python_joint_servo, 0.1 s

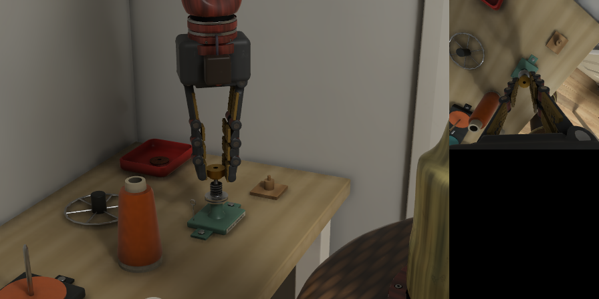R joints 28 23 33 90 0 34 -167, 531 -265 90, 0 0 -100, -66 -75 0, 24. Torso joints 261. Base. Camera -81 457 496, 59 -71 -38, -77 -63 -1
arm.servo_j([0.488, 0.398, 0.576, 1.571, 0.000, 0.590, -2.912])
arm.gripper.move(0.024)
torso.move(0.261)
base.move(0.000, 0.000, 0.000)

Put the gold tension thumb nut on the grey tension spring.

arm.servo_j([0.488, 0.407, 0.582, 1.568, 0.000, 0.578, -2.913])
arm.gripper.move(0.021)
